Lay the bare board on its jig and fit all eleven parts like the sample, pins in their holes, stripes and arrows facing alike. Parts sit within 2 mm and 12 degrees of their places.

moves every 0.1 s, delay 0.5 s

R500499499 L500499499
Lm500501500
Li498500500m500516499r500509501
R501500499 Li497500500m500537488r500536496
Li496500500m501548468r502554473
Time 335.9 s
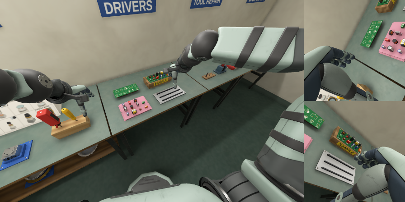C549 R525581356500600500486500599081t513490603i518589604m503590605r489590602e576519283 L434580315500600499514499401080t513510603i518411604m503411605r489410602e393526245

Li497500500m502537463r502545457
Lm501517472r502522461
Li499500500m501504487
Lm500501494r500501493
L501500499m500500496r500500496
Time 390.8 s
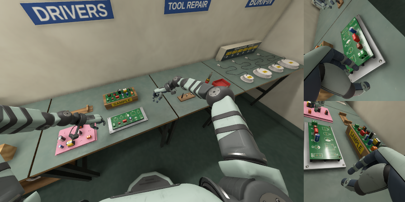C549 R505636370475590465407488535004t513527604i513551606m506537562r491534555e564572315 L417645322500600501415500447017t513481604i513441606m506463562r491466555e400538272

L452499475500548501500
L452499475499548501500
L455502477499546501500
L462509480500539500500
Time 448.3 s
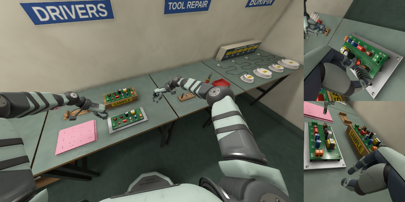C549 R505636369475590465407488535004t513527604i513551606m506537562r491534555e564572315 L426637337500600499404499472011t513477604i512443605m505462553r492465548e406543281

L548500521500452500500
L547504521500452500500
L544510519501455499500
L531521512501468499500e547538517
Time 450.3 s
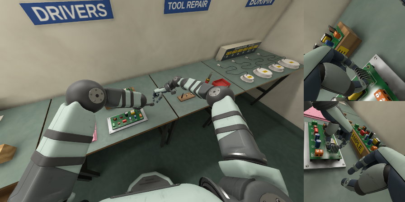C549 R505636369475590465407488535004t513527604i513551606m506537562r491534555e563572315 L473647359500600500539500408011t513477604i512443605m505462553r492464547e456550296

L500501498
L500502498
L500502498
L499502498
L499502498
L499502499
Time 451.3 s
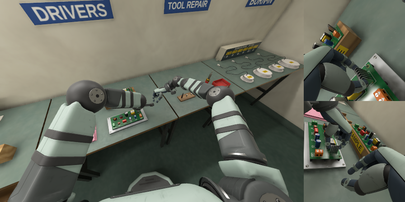C549 R505636369475590465407488535004t513527604i513551606m506537562r491534555e563572315 L473648359500600500539500408011t513477604i512443605m505462553r492464547e455551296

L499501499t500495499i501505499
L499502499t500501500i499500500
L499502499i499500500
Lt500501500i500499500
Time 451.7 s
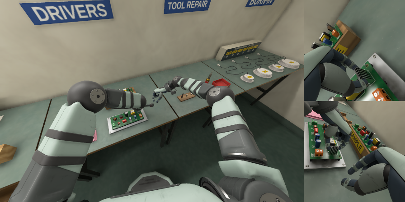C549 R505636369475590465407488535004t513527604i513551606m506537562r491534555e563572315 L473649359500600500539500408011t513477604i512443605m505462553r492464547e456551296

hold
Lt500501500i500498500
L499498498t500506500i500495500m500500501r500500501
L499494498t500511500i500491500m500501504r500501504
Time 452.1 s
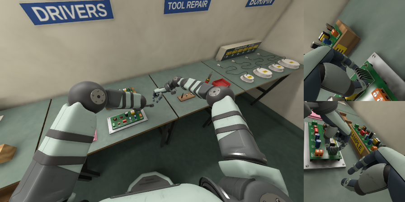C549 R505636369475590465407488535004t513527604i513551606m506537562r491534555e563572315 L473650359500600500539500408013t512478604i512442605m505462553r492464547e456552296

L499483499t500512500i500489500m500502506r500502505
L498470498m500501506r500502505
L491459491i500497500m500500505r500501505
L482454483m500500504
L470459474
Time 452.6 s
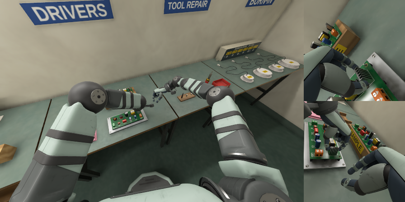C549 R505636369475590465407488535004t513527604i513551606m506537562r491534555e563572315 L473650359500600500539500408016t512480604i512440605m505462553r492464547e456552296

L463469469
L465477470
L471482475
L481488483
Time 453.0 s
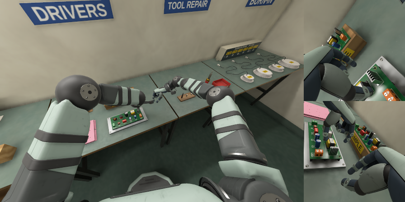C549 R505636369475590464407488535004t513527604i513551606m506537562r491534555e563572314 L471639357500600500539500408032t512491605i512429605m505464559r492467553e453543293

L490493490
L496497496
hold
hold
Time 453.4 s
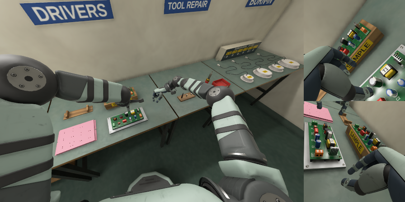C549 R505636369475590465407488535004t513527604i513551606m506537562r491534555e564572315 L459625347500600500539500408032t512492604i512430605m505464562r492466555e441528284

hold
hold
hold
hold
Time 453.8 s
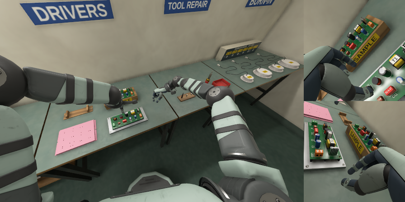C549 R505636370475590465407488535004t513527604i513551606m506537562r491534555e563572315 L453622342500600500539500408032t512492604i512430605m505464562r492466555e435524280

L500499499
hold
hold
hold
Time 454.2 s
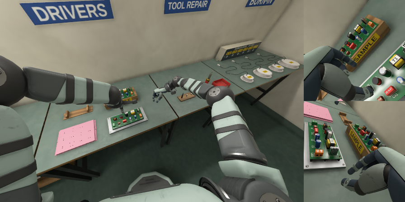C549 R505636369475590465407488535004t513527604i513551606m506537562r491534555e563572315 L453622342500600500539500408032t512492604i512430605m505464562r492466555e435524280

hold
hold
hold
hold
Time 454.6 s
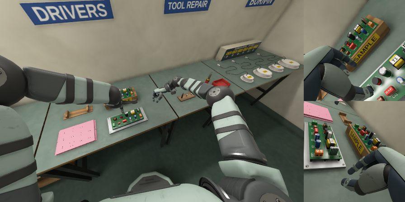C549 R505636369475590465407488535004t513527604i513551606m506537562r491534555e563572315 L453622342500600500539500408032t512492604i512430605m505464562r492466555e435524280

done
